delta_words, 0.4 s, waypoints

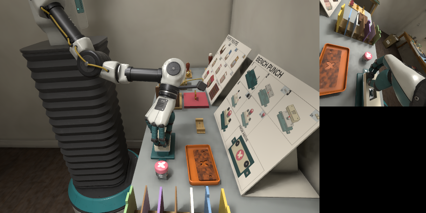R -9 392 504, 0 100 0, -53 0 -85, 19, tips 14 29 124, 24 64 125, 6 63 125, -10 43 56, -22 42 51. Base. Camera 460, -3 47 88, 100 7 0

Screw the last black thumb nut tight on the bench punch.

R left 1 near 1 ccw 37 open 5t501498500i500503500m500503500r500498504l501498503 B500500500
